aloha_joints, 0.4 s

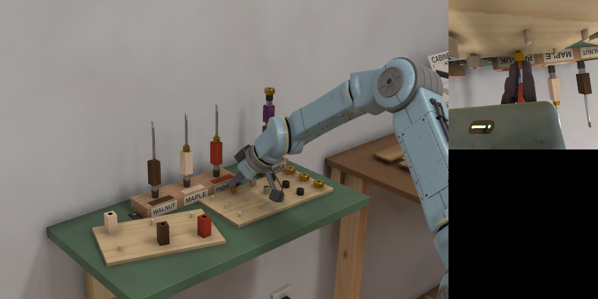R joints 33 51 33 86 -8 16 -39, 750 -100 921, 62 22 -75, -33 94 -1, 8. Torso joints 493. Base. Camera -317 831 1598, 70 -60 -39, -64 -77 1
[0.583, 0.893, 0.576, 1.494, -0.134, 0.273, -0.689, 0.10, 0.493, 0.000, 0.000, 0.000]

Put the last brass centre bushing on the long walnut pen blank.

[0.566, 0.829, 0.564, 1.474, -0.133, 0.347, -0.672, 0.07, 0.493, 0.000, 0.000, 0.000]
